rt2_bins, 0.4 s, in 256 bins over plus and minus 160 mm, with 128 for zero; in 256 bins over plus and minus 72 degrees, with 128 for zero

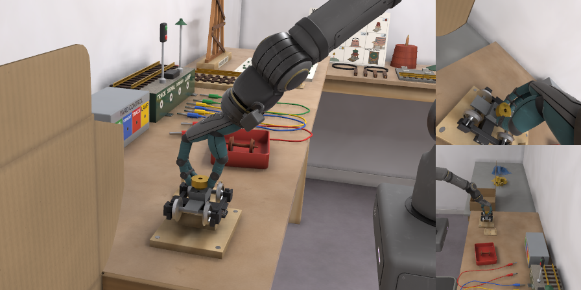R 454 160 87, -1 2 -100, 98 -18 -1, 18, tips 13 25 104, 19 57 105, 3 54 104. Base. Camera 274 865 404, 21 -92 -34, -97 -23 5

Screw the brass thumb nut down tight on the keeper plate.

0 128 128 128 128 129 45 246 129 126 129 128 129 129 128 129 129 128 128 128
